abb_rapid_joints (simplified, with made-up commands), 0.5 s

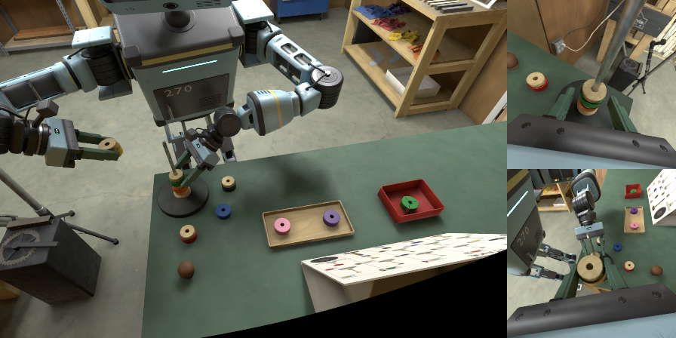R joints 123 70 -77 103 -38 82 -62, 442 -250 274, -14 78 -61, 98 17 0, 44. L joints 110 22 -94 115 -119 37 23, 420 -121 96, 13 -78 -61, -99 -17 0, 62. Torso joints 385. Camera 992 -92 709, -63 21 -75, 36 93 -3
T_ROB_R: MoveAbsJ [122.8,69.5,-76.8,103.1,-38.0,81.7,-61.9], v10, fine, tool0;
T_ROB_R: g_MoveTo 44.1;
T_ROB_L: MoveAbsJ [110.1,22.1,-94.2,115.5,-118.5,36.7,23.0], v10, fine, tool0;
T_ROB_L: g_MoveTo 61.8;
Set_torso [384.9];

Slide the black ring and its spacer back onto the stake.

T_ROB_R: MoveAbsJ [123.5,64.0,-77.2,110.8,-40.9,71.8,-52.9], v150, fine, tool0;
T_ROB_R: g_MoveTo 28.2;
T_ROB_L: MoveAbsJ [114.6,42.2,-98.4,125.1,-104.3,30.6,6.6], v300, fine, tool0;
